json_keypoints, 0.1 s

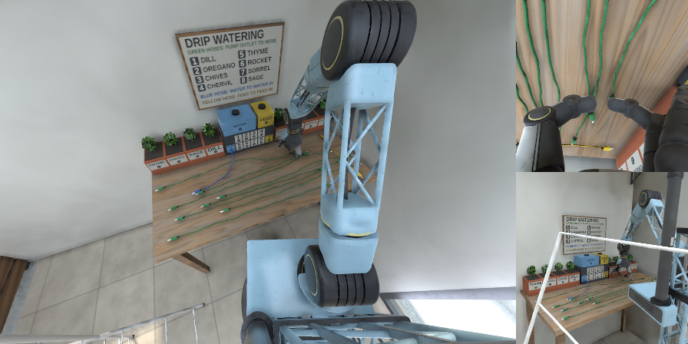R 701 -12 861, 10 -12 -99, 87 50 3, 16, tips 0 -21 158, 30 124 158, 0 18 160, -30 119 162. Base. Head -2 54. Camera 13 202 1605, 59 -2 -81, -3 -100 0
{"arm": {"points": [688.9, 1.9, 979.8, 685.9, -21.3, 860.7, 717.0, -3.5, 861.9], "thumb": [0.0, -20.6, 158.1], "index": [30.3, 123.6, 158.0], "middle": [0.0, 18.5, 160.0], "ring": [-30.3, 118.6, 162.3]}, "base": [0.0, 0.0, 0.000], "head": [-0.028, 0.937]}

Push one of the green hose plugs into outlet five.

{"arm": {"points": [696.9, -4.7, 968.5, 700.5, -28.9, 849.7, 730.9, -10.2, 852.2], "index": [30.3, 126.6, 155.0], "middle": [0.0, 18.7, 160.1], "ring": [-30.3, 124.5, 156.4]}}
